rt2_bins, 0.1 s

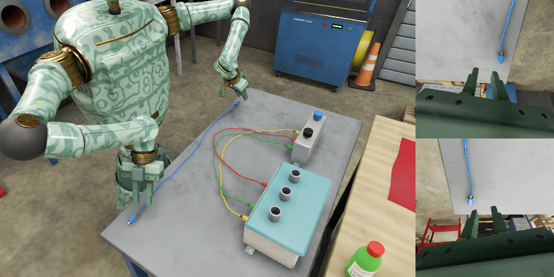R 380 -314 75, 21 -45 -87, 92 40 1, 27. L 369 343 75, 16 47 -87, -95 31 -1, 27. Base. Camera 813 -607 747, -42 62 -67, 84 54 -2

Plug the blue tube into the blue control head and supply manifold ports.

0 122 121 127 129 128 121 191 122 131 127 128 128 135 191 128 128 128
